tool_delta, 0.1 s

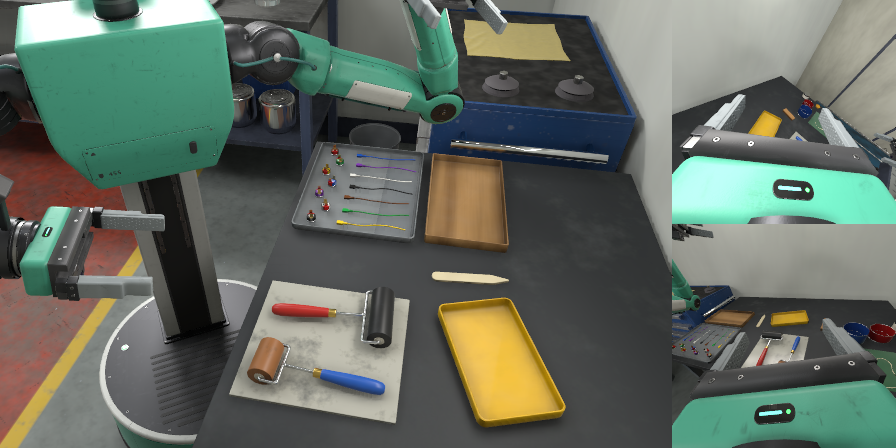R -220 440 470, 98 16 13, 14 -8 -99, 110. L 191 283 794, 33 24 -91, -90 -21 -38, 110. Camera 723, 0 64 76, 100 0 0

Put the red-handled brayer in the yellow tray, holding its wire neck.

R500500500 L500499500500500500460
